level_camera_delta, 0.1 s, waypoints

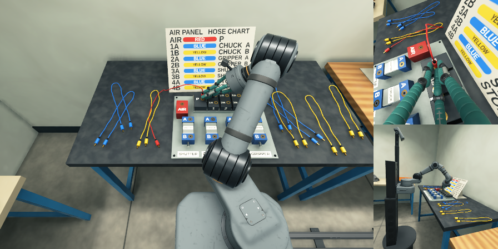R 88 610 594, -73 68 12, -19 -36 91, 16. Base. Head 0 55. Camera 690, 0 82 57, 100 0 0

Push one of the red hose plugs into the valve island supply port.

R503503499499500498485 B500500500 E498500
